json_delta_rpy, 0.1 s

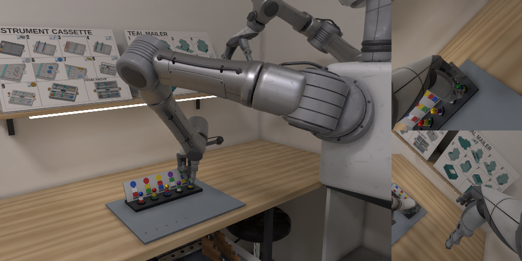R 545 -140 452, 0 0 -100, 100 0 0, 104, tips 9 -10 133, 25 112 135, 7 113 135, -11 113 131. L 620 43 59, 0 0 -100, -91 42 0, 19, tips 16 -34 134, 26 -68 136, 7 -68 135, -11 -45 65. Base. Camera -158 824 497, 67 -70 -23, -73 -69 -2

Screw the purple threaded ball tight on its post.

{}
